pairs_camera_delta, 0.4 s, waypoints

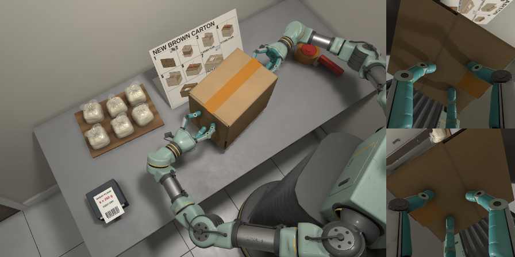R 266 -233 1249, -69 71 -11, 68 70 20, 69, tips 0 -45 147, 36 21 146, -35 19 146. L 43 -18 1155, 68 -58 45, -57 -80 -16, 67, tips 0 44 147, 35 -20 147, -35 -17 146. Base. Camera 1252, 0 -40 -92

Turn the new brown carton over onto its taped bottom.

R: position x=-4 y=+9 z=-2 rotation rx=-22.6 ry=+8.2 rz=-2.0 grip=-37 thumb thumb_x=+0 thumb_y=+17 thumb_z=-3 index index_x=-16 index_y=-9 index_z=-4 middle middle_x=+15 middle_y=-7 middle_z=-3 | L: position x=+6 y=-8 z=+5 rotation rx=-8.2 ry=+20.5 rz=-10.6 grip=-12 thumb thumb_x=+0 thumb_y=-7 thumb_z=-1 index index_x=-8 index_y=+5 index_z=-2 middle middle_x=+7 middle_y=+2 middle_z=-1 | base forward=+0 left=+1 turn_left=+0.0
